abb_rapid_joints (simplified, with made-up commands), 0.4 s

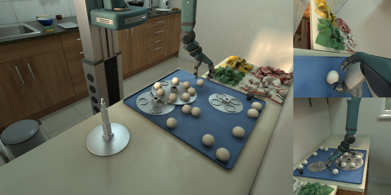R joints -11 58 115 -31 -19, 556 95 57, 9 -19 -98, 90 44 0, 48, tips 15 15 125, 21 78 125, 4 79 125. Torso joints 827. Base. Camera 701 -770 494, -40 70 -59, 85 52 3
MoveAbsJ [-10.5,57.5,115.3,-31.5,-19.5], v10, fine, tool0;
g_MoveTo 48.4;
Set_thumb [15.3,15.2,124.5];
Set_index [21.3,78.1,125.3];
Set_middle [3.7,79.0,125.0];
Set_torso [827.0];
Set_base [0.0,0.0,0.0];

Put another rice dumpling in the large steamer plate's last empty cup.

MoveAbsJ [-10.6,62.2,112.5,-33.4,-19.5], v80, fine, tool0;
g_MoveTo 38.0;
Set_thumb [15.3,20.2,124.5];
Set_index [21.3,73.1,125.3];
Set_middle [3.7,74.0,125.0];
